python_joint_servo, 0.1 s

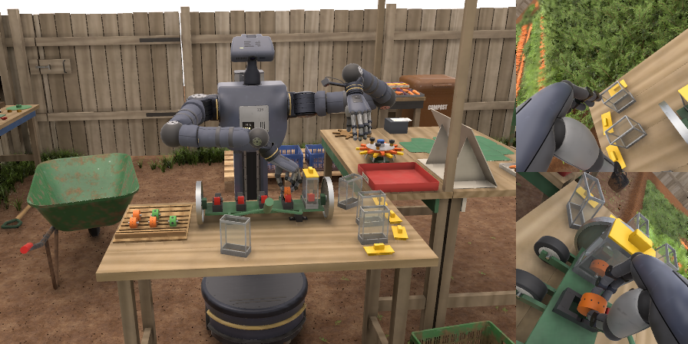R joints 85 19 -89 96 93 -53 -13, 469 88 119, 0 1 -100, 5 100 1, 17, tips 15 28 124, 24 60 125, 6 61 125, -10 43 56, -22 42 51. L joints 109 75 -78 120 84 -87 42, 466 321 315, 0 0 -100, -100 4 0, 96, tips 15 12 123, 21 -106 124, 4 -106 125, -13 -107 122, -28 -104 102. Torso joints 650. Base. Camera 2091 -179 750, -94 9 -33, 10 99 -1
right.servo_j([1.481, 0.338, -1.546, 1.674, 1.624, -0.934, -0.229])
right.gripper.move(0.017)
right.move_thumb(0.015, 0.028, 0.124)
right.move_index(0.024, 0.060, 0.125)
right.move_middle(0.006, 0.061, 0.125)
right.move_ring(-0.010, 0.043, 0.056)
right.move_little(-0.022, 0.042, 0.051)
left.servo_j([1.907, 1.318, -1.362, 2.093, 1.472, -1.518, 0.738])
left.gripper.move(0.096)
left.move_thumb(0.015, 0.012, 0.123)
left.move_index(0.021, -0.106, 0.124)
left.move_middle(0.004, -0.106, 0.125)
left.move_ring(-0.013, -0.107, 0.122)
left.move_little(-0.028, -0.104, 0.102)
torso.move(0.650)
base.move(0.000, 0.000, 0.000)

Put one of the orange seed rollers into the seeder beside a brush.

right.servo_j([1.476, 0.335, -1.551, 1.672, 1.616, -0.930, -0.224])
right.gripper.move(0.002)
right.move_thumb(0.017, 0.045, 0.119)
right.move_index(0.023, 0.051, 0.122)
right.move_middle(0.005, 0.054, 0.123)
right.move_ring(-0.011, 0.043, 0.055)
